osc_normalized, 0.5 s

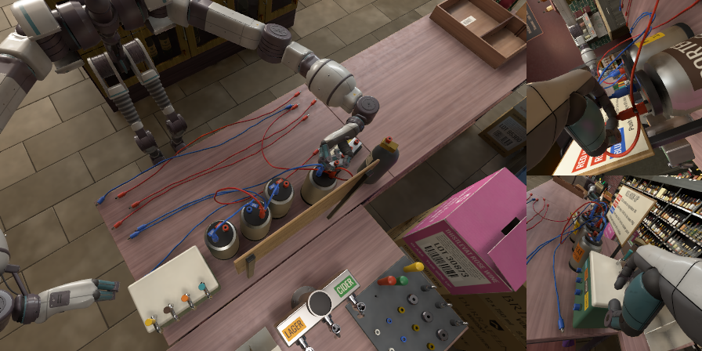R 908 -416 263, 10 22 -97, 40 88 24, 10, tips 24 36 133, 26 80 135, 8 54 93. L 990 378 270, 81 -56 -16, 56 83 -6, 0, tips 25 -48 133, 28 -66 135, 9 -55 79. Base. Camera 1171 -105 1184, -31 27 -91, 58 82 4

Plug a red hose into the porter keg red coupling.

[0.000, 0.000, 0.000, 0.000, 0.000, 0.000, 0.82, 0.000, 0.000, 0.000, 0.000, 0.000, 0.000, 0.000, 0.000, 0.000, -0.003, 0.006, 0.023, 0.000, 0.000, 0.000, 1.00, 0.000, 0.000, 0.000, 0.000, 0.000, 0.000, 0.000, 0.000, 0.000, 0.000, 0.000, 0.000]
